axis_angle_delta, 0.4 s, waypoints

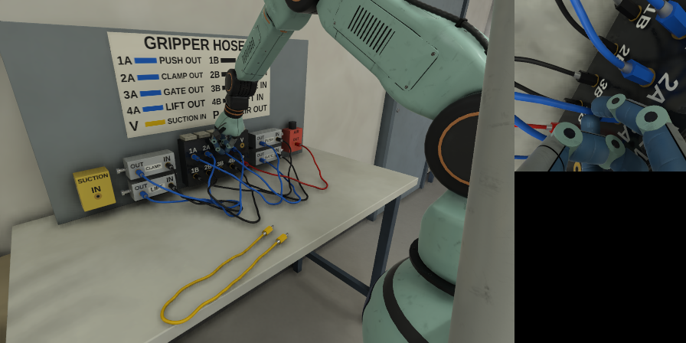R 685 -62 134, 44 1 -90, 90 0 44, 16, tips 0 28 100, 8 -5 144, -10 -5 144. Base. Camera -83 405 413, 72 -58 -37, -63 -78 -1

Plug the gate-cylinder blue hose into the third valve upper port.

position: -1.5 -0.1 -0.4; rotation: -0.04 -1.00 -0.02 0.8; gripper: 0.1; thumb: 0.0 0.0 0.1; index: -0.8 1.0 0.0; middle: 0.9 1.0 0.0
base: 0.0 0.0 0.0
